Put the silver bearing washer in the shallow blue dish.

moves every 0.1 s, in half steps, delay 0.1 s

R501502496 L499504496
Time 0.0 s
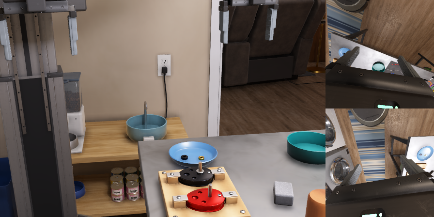C520 R440540434500600500595500532110e390433440 L548543481500600500595500530110e547444531

hold
R502504498 L504502497
L508502501498498502500
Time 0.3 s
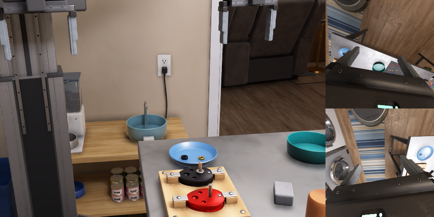C520 R440540434500600499595500531110e390433440 L548543481500600500595500530110e547444531

L511502505497496504500
L513504508495494507500
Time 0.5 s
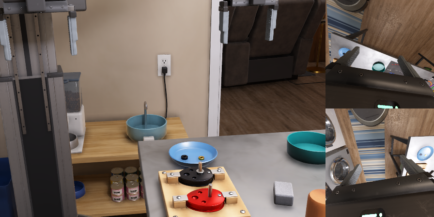C520 R440540434500600499595500531110e390433440 L549543482499600499595501531110e548444532

R502502498 L514506512495492509500
L516508514493490511500
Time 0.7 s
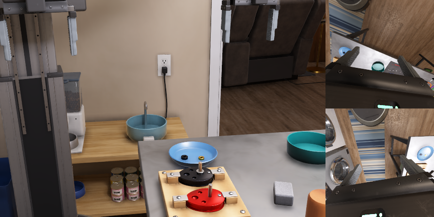C520 R440540434500600499595500531110e390433440 L550543483497600497595504532110e549445535

L516512514492490515500
L514516514490490517500
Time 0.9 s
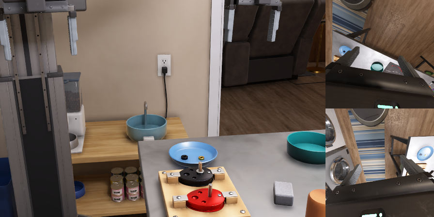C520 R440540434500600499595500531110e390433440 L551543485493600495593508535110e550448539

L512520513487490520500
L505526509485490522500
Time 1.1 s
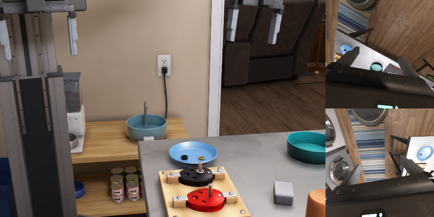C520 R440540434500600499595500531110e390433440 L552545486487599491591515538110e551452545

L500532502483490524500
L493538493481492527500e508586574
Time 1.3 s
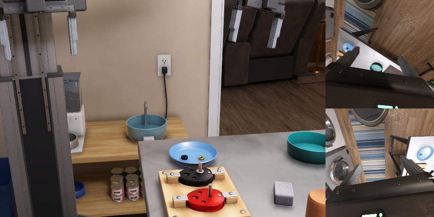C520 R440540434500600499595500531110e390433440 L553547488480597485588524540110e553458551

L487544480480494529500e507588566
L481550466476496529500e503582552
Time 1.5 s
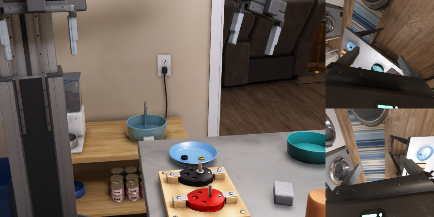C520 R440540434500600499595500531110e390433440 L552550489472593478584535540110e554465556

L485618496484496528500e495660555
L473578467482500533500e496680531
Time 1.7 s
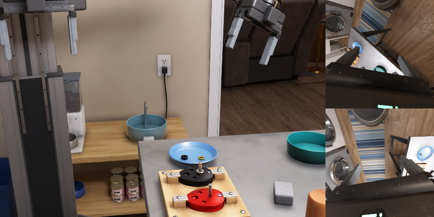C520 R440540434500600499595500531110e390433440 L549555487462587470579548538110e555471559

L469516407470506532500e496636488
L482488379465508525500e497558464
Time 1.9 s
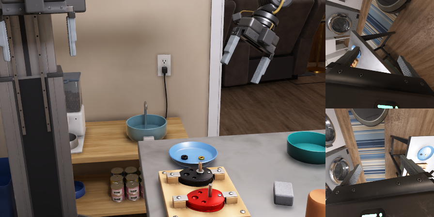C520 R440540434500600499595500531110e389434440 L545566490453581466573558537110e554494565

R497508490 L475526406473508522500e496548470
L475536419476508517500e494542473
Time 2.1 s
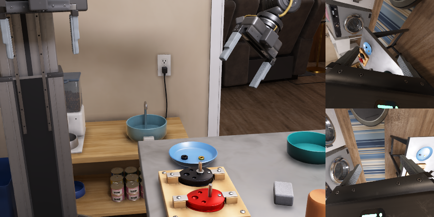C520 R441540435500600499595500531110e390433440 L543563478444571457568569525110e554503558

L473530417476510515500e495540460
L470526409477514511500e493534446
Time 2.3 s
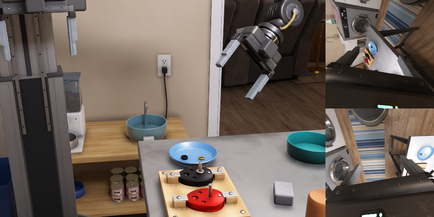C520 R440540433500600500595500531110e390433440 L539566469438564454564575517110e553509552

L464520398477516509500e494526436
R501504494 L459510390476518505500e492518428
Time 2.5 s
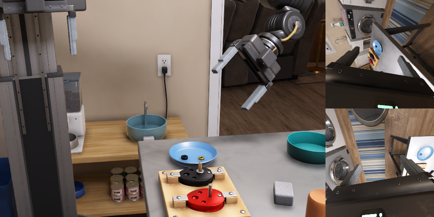C520 R440540434500600499595500531110e390433440 L536568461433557452561579507110e552514543

L454498385478520503500e487510421
L452486383478522499500e486496413
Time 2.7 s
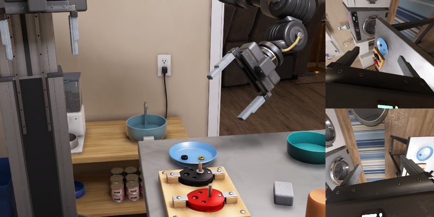C520 R440540434500600499595500532110e390433440 L531569451429551452559580497110e550517533

L450482386477524495500e484488411
L447478388478526489500e480478412
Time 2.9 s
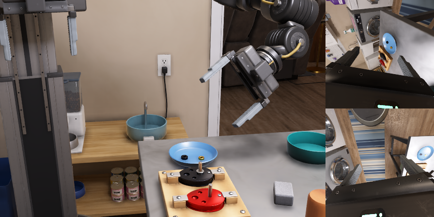C520 R440540434500600499595500531110e390433440 L526567439425547454559580486110e548517521

L441482393480530483500e476468412
L434490402480536472500e472460413
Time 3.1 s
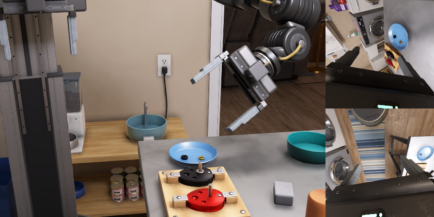C520 R440540434500600499595500531110e390433440 L520565429422546457559576474110e545514508

L433506418481544462500e467454416
L437522438484548456500e466452428
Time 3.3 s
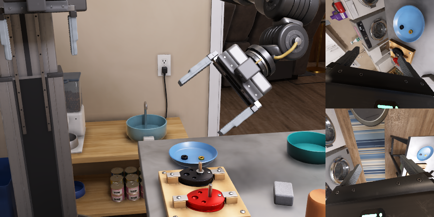C520 R440540434500600499595500531110e390433440 L513563419422550463562568461110e541510496

L450532454486550453500
L463538467489550451500
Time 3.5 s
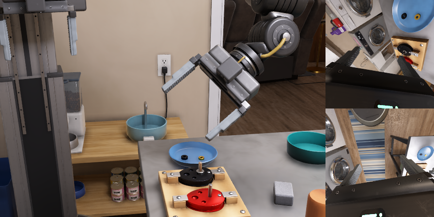C520 R440540434500600499595500531110e390433440 L506564413425559472564555446110e535504485

L480536474489550449500
L495528476491550451500
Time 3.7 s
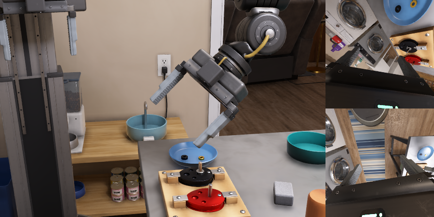C520 R440540434500600499595500531110e390433440 L502567410432571481561541433110e528500476

L507518477492548453500
L517510476494546452500
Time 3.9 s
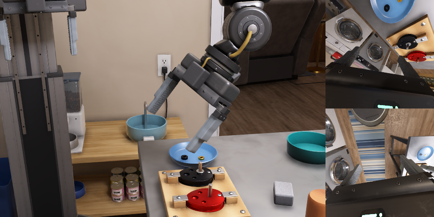C520 R440540434500600499595500531110e390433440 L501569409442581489554528421110e523496470

L527502474494542454500
L535494473496538458500e486442488
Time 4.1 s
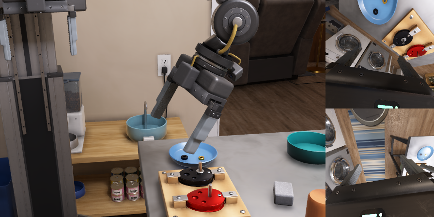C520 R440540434500600499595500531110e390433440 L502570407455589495544517412110e517492465

L537490475497534462500
L537486475497530466500
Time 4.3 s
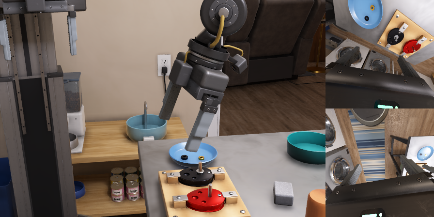C520 R440540434500600499595500531110e390433440 L505568405469595498533509406110e512487462

L537482475498526470500
L535482475501522474500
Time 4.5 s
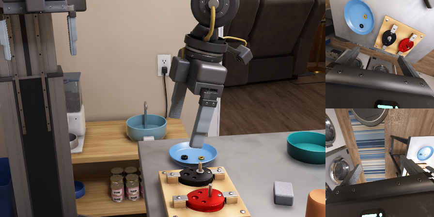C520 R440540434500600499595500531110e390433440 L508566404481598499523504403110e509484460

L529484478501518478500
L524488481500514482500
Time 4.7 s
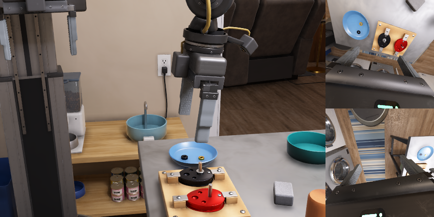C520 R440540434500600499595500531110e390433440 L511564402490599499515501401110e505481458

L520490483500510486500
L516496486
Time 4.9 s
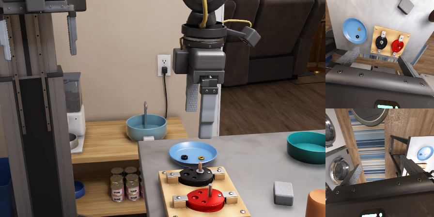C520 R440540434500600499595500531110e390433440 L513562401497600499510500400110e504480457

L511502489502502498500
L505506489
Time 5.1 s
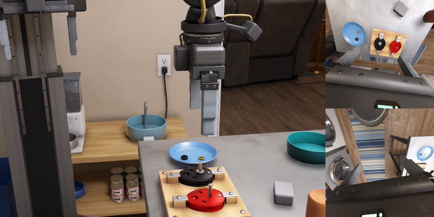C520 R440540434500600499595500531110e390433440 L514560401500600499508499400110e503479457

hold
hold
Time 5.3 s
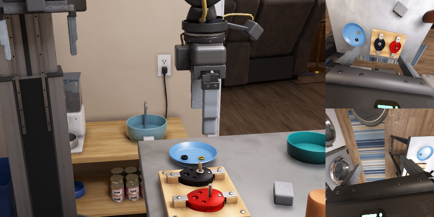C520 R440540434500600499595500531110e390433440 L514560400500600499507499400110e503479457

hold
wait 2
L506508487
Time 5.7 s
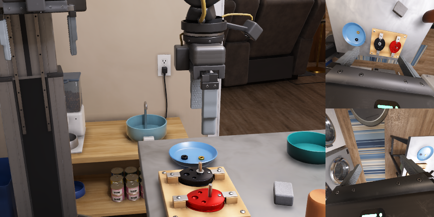C520 R440540434500600499595500531110e390433440 L514560400500600499507499400110e503479457

L506510487
hold
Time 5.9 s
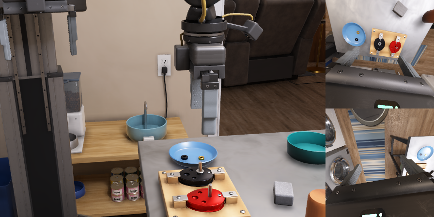C520 R440540434500600499595500531110e390433440 L514560400500600499507499400110e502479457

L505508489
hold
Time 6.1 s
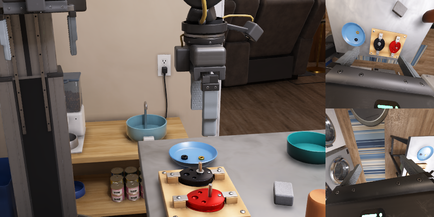C520 R440540434500600499595500531110e390433440 L514561400500600499507499400110e502480456

hold
L505522491502498500460
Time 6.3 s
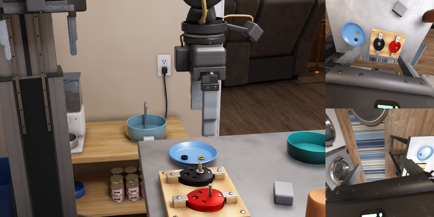C520 R440540434500600499595500531110e390433440 L514561400500600499507499400110e501480456

L507538491502498500460
L507558491502500500460
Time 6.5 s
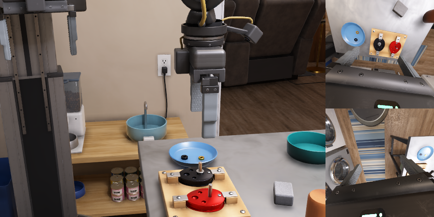C520 R440540434500600499595500531110e390433440 L514563400500600499508499400103e501480456

L507568489502500500460
L505576491504500499460
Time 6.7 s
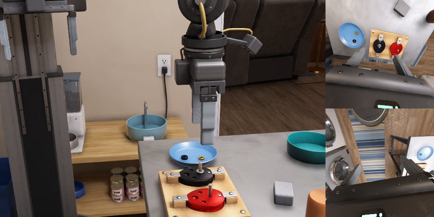C520 R440540434500600499595500531110e390433440 L514568400500600499507499400074e501483456

L507572489502498500463e519518510
L507558489e526508511
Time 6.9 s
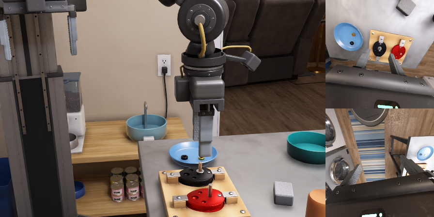C520 R440540434500600499595500531110e390433440 L514575400500600500507500400045e499489455

L507542489e530498512
L507528489502500500500e530484512
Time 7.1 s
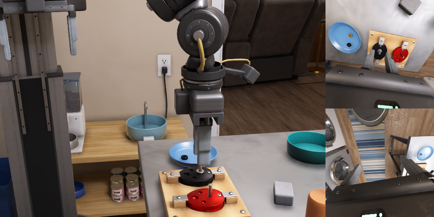C520 R440540434500600499595500531110e390433440 L514579400500600499508499400030e498492455

Le532478512
hold
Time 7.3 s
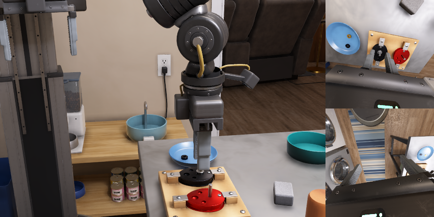C520 R440540434500600499595500531110e390433440 L514581400501600499507499400030e497494455

hold
hold
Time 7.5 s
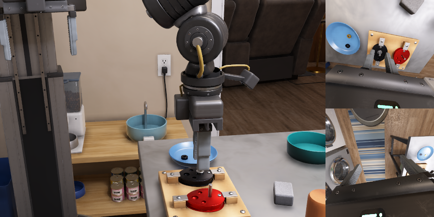C520 R440540434500600499595500531110e390433440 L514581400501600500507500400030e497494455

L507518489
L507526489502498502500
L507532489
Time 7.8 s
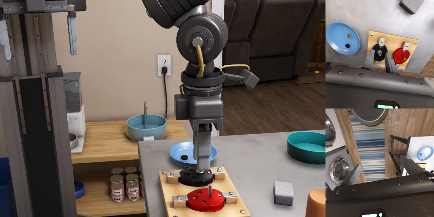C520 R440540434500600499595500531110e390433440 L514581400501600499507499400030e497495455

L506528487
L506524487
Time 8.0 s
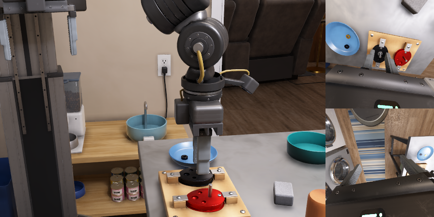C520 R440540434500600499595500531110e390433440 L514584400500600500508500400030e496497455

L506518487
L508514487
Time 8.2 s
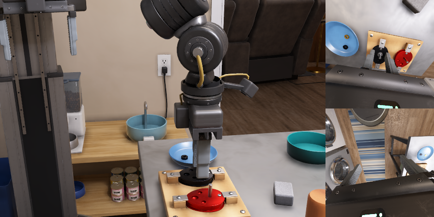C520 R440540434500600499595500531110e390433440 L514585400500600500508500400030e495498455

hold
hold
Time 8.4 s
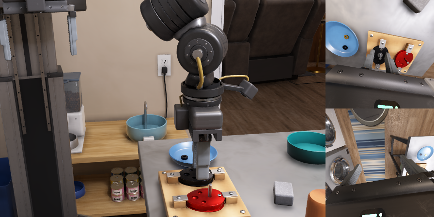C520 R440540434500600499595500531110e390433440 L514585400500600500508500400030e495498455

L506510487502500500470
hold
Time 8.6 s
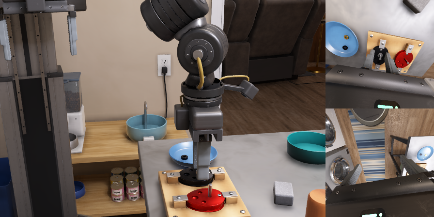C520 R440540434500600499595500531110e390433440 L514586400500600500508500400030e495499455

hold
hold
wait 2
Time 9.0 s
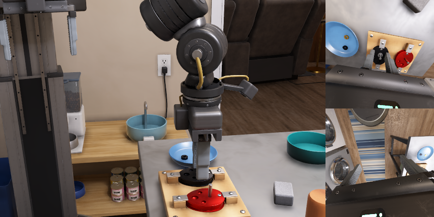C520 R440540434500600499595500531110e390433440 L514585400500600500507500400030e495498455

hold
hold
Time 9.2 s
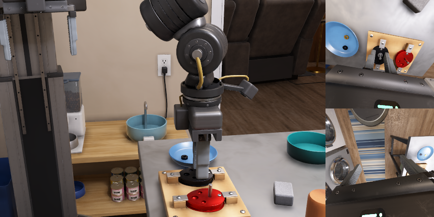C520 R440540434500600499595500531110e390433440 L514585400500600500507500400018e495498455

hold
hold
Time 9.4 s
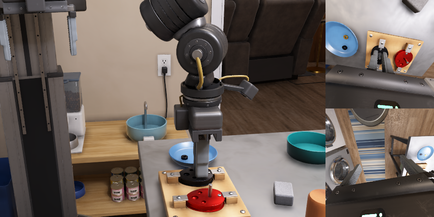C520 R440540434500600499595500531110e390433440 L514585400500600500507500400013e495498454

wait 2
L507498489
L507486489
